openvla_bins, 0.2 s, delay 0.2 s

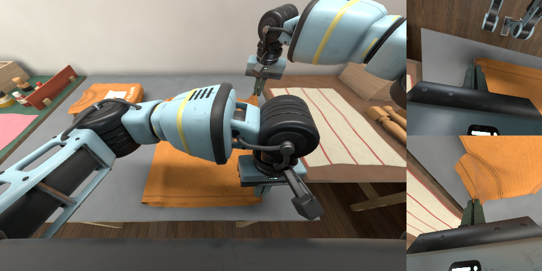R 207 -166 518, 8 57 82, -94 -23 26, 3. L 140 138 336, 12 72 68, -99 8 9, 3. Base. Head 0 52. Camera 393, 0 -62 -79

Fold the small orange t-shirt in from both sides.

110 123 120 131 124 113 0 121 125 125 128 134 123 11 128 128 128 128 128
